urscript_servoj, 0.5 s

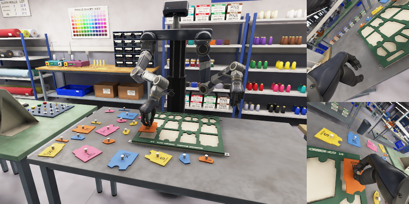R joints -5 59 -57 45 11 -77 76, 658 -37 69, 0 2 -100, 86 -50 -1, 3, tips 15 38 124, 24 54 125, 6 59 126, -10 42 58, -21 40 53. L joints 90 12 -37 115 36 -97 -39, 343 421 118, 0 0 -100, -100 0 0, 21, tips 15 -28 125, 23 -65 125, 6 -65 125, -10 -41 66, -21 -39 60. Torso joints 666. Base. Camera 1535 224 513, -91 -25 -33, -26 97 -1
servoj([-0.0823, 1.0321, -0.9862, 0.7861, 0.1899, -1.3427, 1.3249]) # right
rq_move(247) # right
set_thumb([0.015, 0.038, 0.124]) # right
set_index([0.024, 0.054, 0.125]) # right
set_middle([0.006, 0.059, 0.126]) # right
set_ring([-0.010, 0.042, 0.058]) # right
set_little([-0.021, 0.040, 0.053]) # right
servoj([1.5691, 0.2158, -0.6417, 2.0053, 0.6276, -1.6935, -0.6738]) # left
rq_move(198) # left
set_thumb([0.015, -0.028, 0.125]) # left
set_index([0.023, -0.065, 0.125]) # left
set_middle([0.006, -0.065, 0.125]) # left
set_ring([-0.010, -0.041, 0.066]) # left
set_little([-0.021, -0.039, 0.060]) # left
set_torso([0.666])
set_base([0.000, 0.000, 0.0000])

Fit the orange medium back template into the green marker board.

servoj([-0.1146, 1.0336, -0.9843, 0.7310, 0.1794, -1.3147, 1.3553]) # right
rq_move(255) # right
set_thumb([0.015, 0.045, 0.123]) # right
set_index([0.023, 0.052, 0.124]) # right
set_middle([0.006, 0.054, 0.124]) # right
set_little([-0.021, 0.040, 0.054]) # right
servoj([1.5693, 0.2162, -0.6416, 2.0045, 0.6283, -1.6935, -0.6739]) # left
rq_move(199) # left
set_thumb([0.015, -0.029, 0.124]) # left
set_index([0.023, -0.064, 0.125]) # left
set_middle([0.006, -0.064, 0.125]) # left
set_little([-0.021, -0.039, 0.059]) # left
set_base([0.000, 0.000, -0.0001])
